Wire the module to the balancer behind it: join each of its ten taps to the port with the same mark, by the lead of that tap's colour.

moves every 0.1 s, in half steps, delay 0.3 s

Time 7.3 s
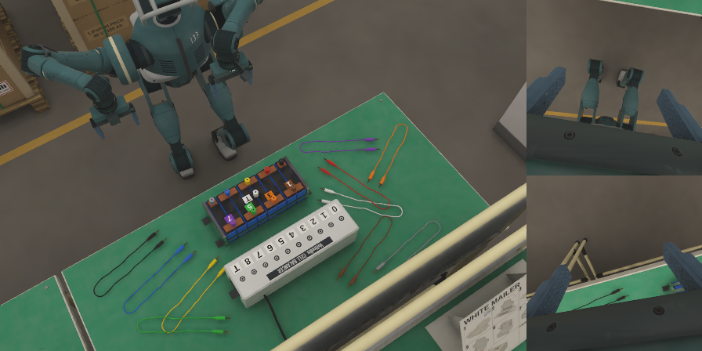C563 R369840463500600501589500545110e306798503 L463820489499600500411499455110e480783560

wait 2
R496500500500504498500
R488498499500508498500
R480498497500514496500
R476498496500520494500e479508515
R470498498501526492500e474510520
R466500500503530490500e468516522
R462502499505532488500e464524521
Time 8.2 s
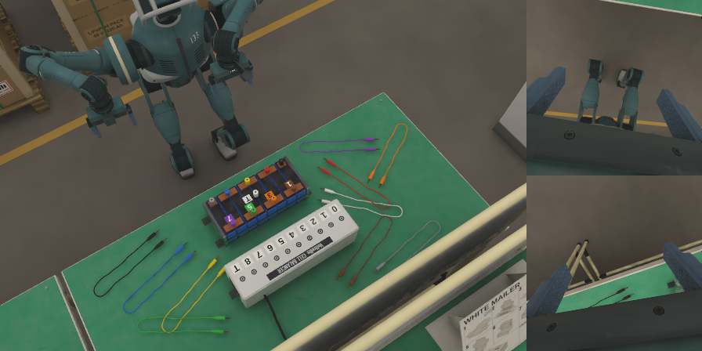C563 R365840463503600501594497535110e303799505 L463820489499600500411499455110e480783560

R458504499505536484500e460530523
R458508501507540482500e458536525
R462512503509540483500e460542521
R466518504513542481500e463548517
R470522504516542479500e463554515
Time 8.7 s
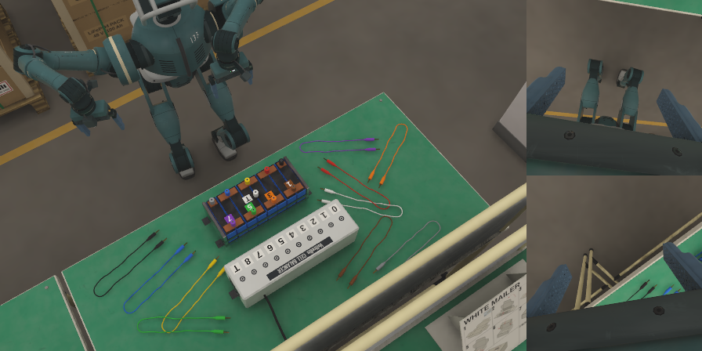C563 R354840462517599502599483503110e293807511 L463820489499600500411499455110e480783560

R478524504518540479500e467558510
R490528505522538479500e474560502
R500530506526534478500e478564496
R510530507528532478500e485564491
R522528506527528482500e491568481
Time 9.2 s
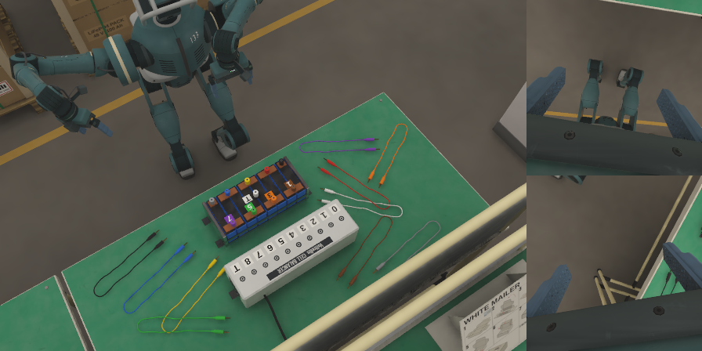C563 R348846464537593507587468462110e283822515 L463820489499600500411499455110e480783560

R532526506529524484500e500564472
R541524509531518486500e506558466
R549520512531514488500e511552463
R555514512529512492500e519546457
R559508514528508496500e525538454 Le502500500
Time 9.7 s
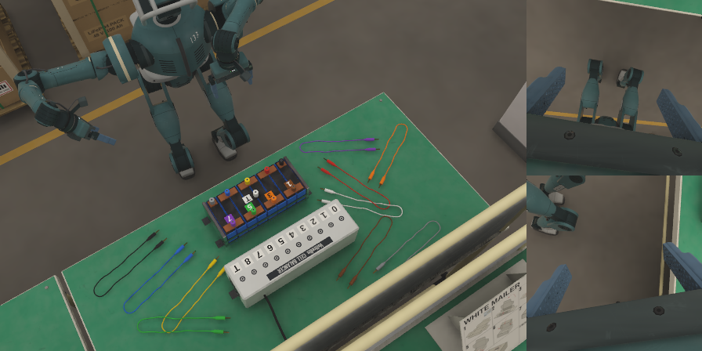C563 R355854466556581519568469434110e281840509 L463820489499600500411499455110e480783560

R561504518526506502500e530528450
R565498521524504506500e534516450 Le502500500
R561498522522502508500e536510452
R555496522519502509500e533500456
R550496524515502511500e533496462
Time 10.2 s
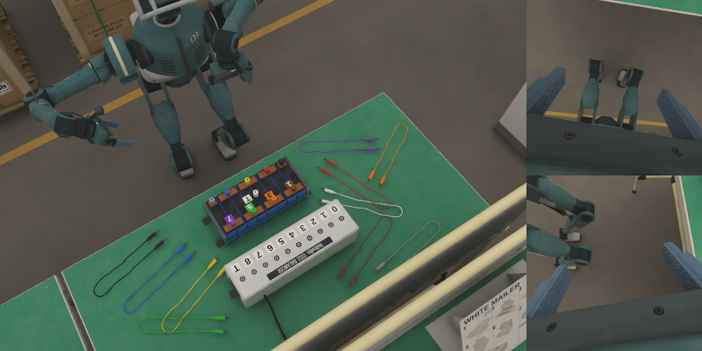C563 R371856470558573535562487423110e289849496 L463820489499600500411499455110e481783560

R546494523511502513500e531490464
R540494523509500513500e530488468
R535494521509500513500e528484474 Le500500500
R529496518507502513500e526480480
R523496516503502512500e523484482
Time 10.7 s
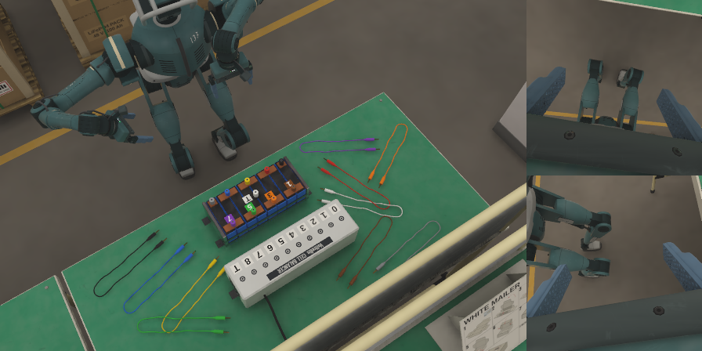C563 R385854477550574544562505422110e298847486 L463820489499600500411499455110e480783560

R519496513503502510500e519488485
R513498511502502506500e511488493
R508498507502500504500
R504500504
R502500500500500502500
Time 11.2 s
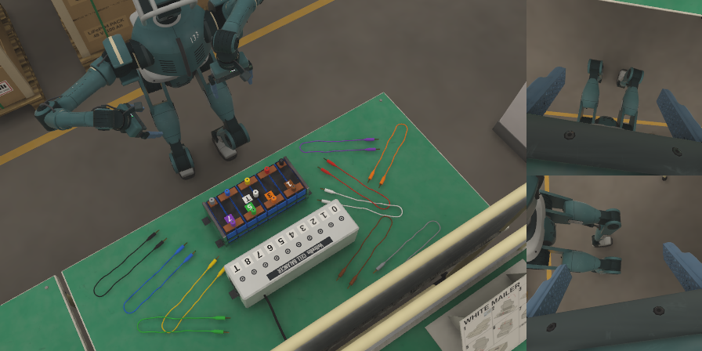C563 R391853481543577547559515421110e304843481 L463820489499600500411499455110e481783560

hold
hold
hold
B500501500
B502503500
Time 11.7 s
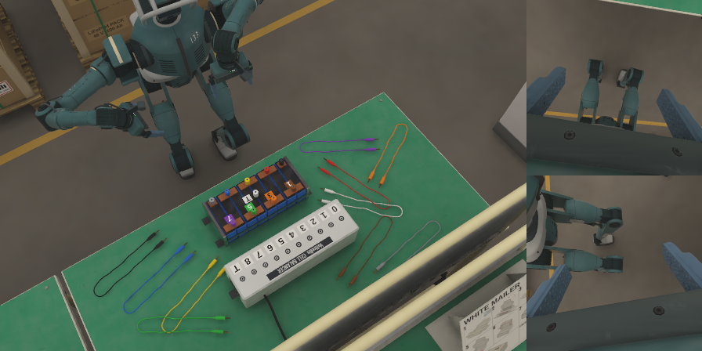C563 R391853481542578547559516421110e305843481 L463820489499600500411499455110e481783560

B503506501
B505510502
B506513502
B508516502
B509519502
B511522503
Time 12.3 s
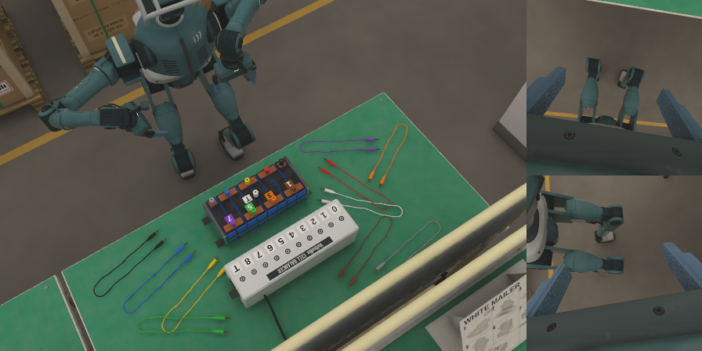C563 R396853481542578547560516421110e310843480 L468820489499600500411499454110e485783560

B512524503
B513527504
B514529504
B515531504
B516533504
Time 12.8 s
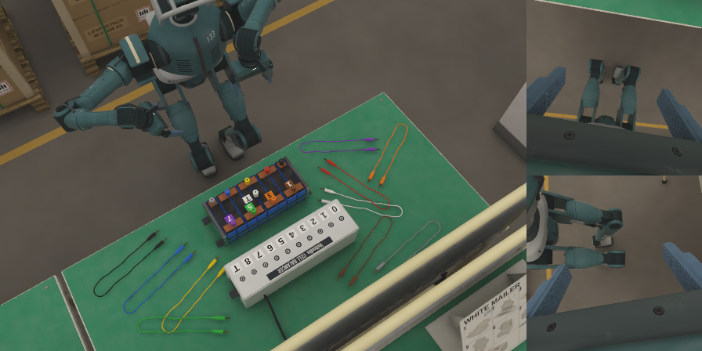C563 R411853482541578548561516422110e324843480 L483820490499600500411499453110e499783561

B517534505
B518536505
B518537505
B519538505
B519539505
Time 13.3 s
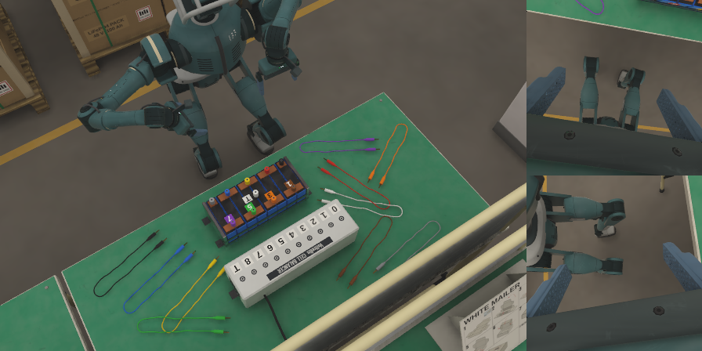C563 R433853482540578548562516423110e347843479 L505820492499600500412499452110e520783563

B519539505
B519539505
B519539506
B519538506
B518538505
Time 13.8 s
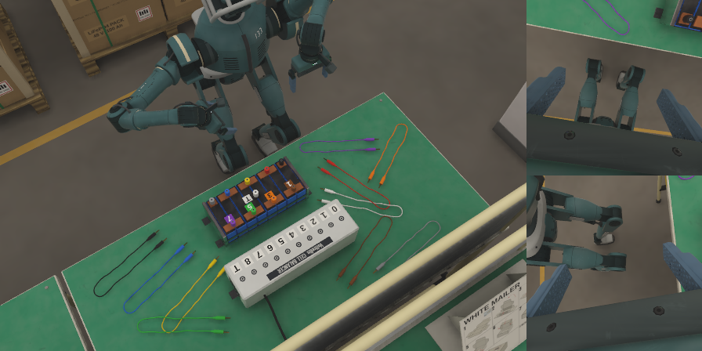C563 R458853483539578549563516424110e372843478 L530820494499600500413499450110e544783566

B518537504
B517536505
B517534505
B516532504
B515530504
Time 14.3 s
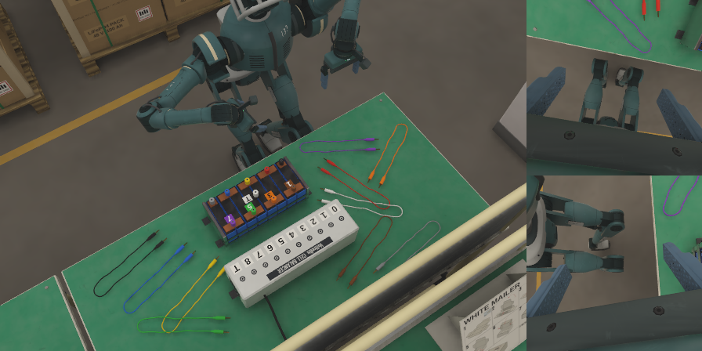C563 R483853485538578550565516426110e397843478 L555820497499600500414499449110e567783569

B514528504
B512526504
B511523503
B510520503
B509518502
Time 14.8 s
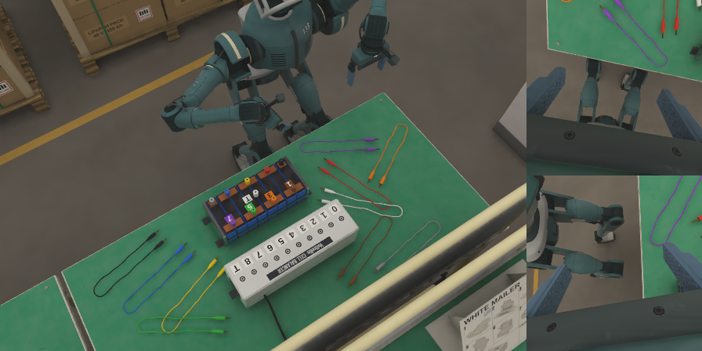C563 R503853486537578550566516427110e417843478 L574820500499600500415499447110e585783572

B507515502
B506512501
B504508501
B503505501
hold
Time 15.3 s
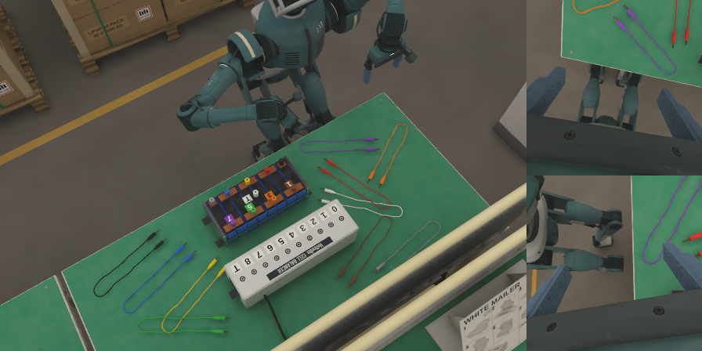C563 R514853488537578551567516427110e428843478 L585820502499600499416499447110e595783574

hold
hold
hold
hold
R529506488496524502460 L502496496498494500460
